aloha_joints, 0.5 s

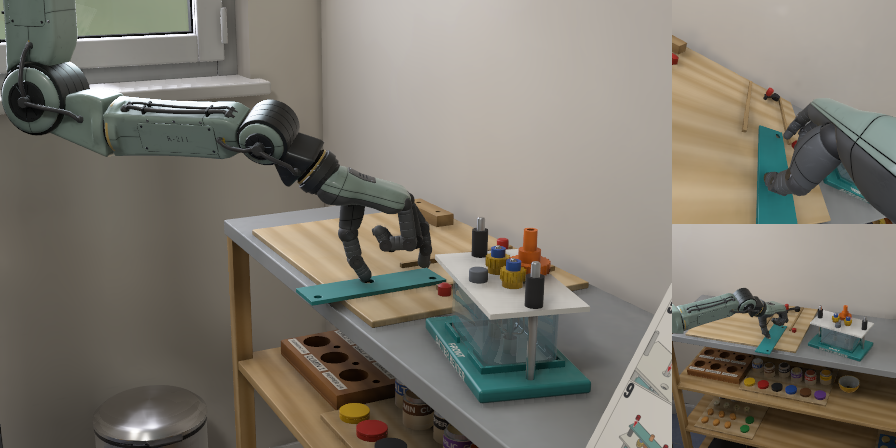R joints 36 -9 99 20 -44 -27, 501 -218 42, 21 -7 -98, 93 -30 22, 43, tips 20 14 148, 20 101 150, 8 53 90, -13 48 80. Torso joints 828. Camera 3 -1412 477, 31 91 -28, 94 -33 -1
[0.631, -0.160, 1.734, 0.353, -0.765, -0.469, 0.38, 0.020, 0.014, 0.148, 0.020, 0.101, 0.150, 0.008, 0.053, 0.090, -0.013, 0.048, 0.080, 0.828]

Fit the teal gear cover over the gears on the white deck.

[0.680, -0.205, 1.773, 0.399, -0.781, -0.537, 0.43, 0.019, 0.007, 0.148, 0.020, 0.101, 0.150, 0.008, 0.053, 0.089, -0.013, 0.048, 0.080, 0.828]
